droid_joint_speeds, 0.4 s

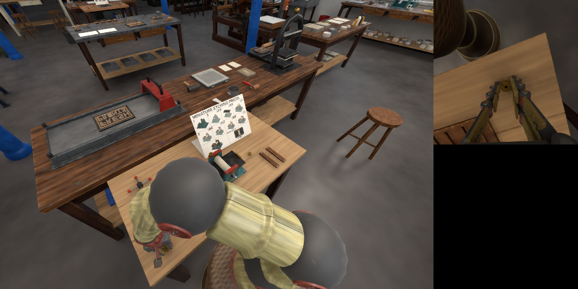R joints -47 -5 57 105 0 22 55, 289 281 23, 0 0 -100, 14 99 -1, 23. Torso joints 273. Base. Head -29 48. Camera 43 158 902, 58 -32 -75, -48 -88 0

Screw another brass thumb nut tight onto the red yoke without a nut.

[0.03, -0.07, -0.05, 0.05, 0.00, 0.07, -0.07, 1.00, 0.000, 0.000, 0.000, 0.000, 0.00, 0.00]
